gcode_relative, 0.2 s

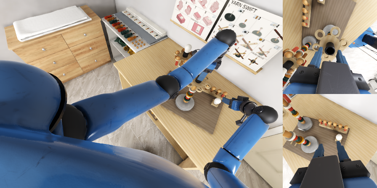R 634 -293 243, 66 26 -71, 37 -93 0, 44. L 652 -86 349, 0 0 -100, -100 3 0, 48. Base. Camera 93 29 874, 48 23 -85, 43 -90 0

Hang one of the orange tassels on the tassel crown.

T2 G91 G1 X12.8 Y29.0 Z8.8 A-1.3 B0.0 C5.4 S48.0
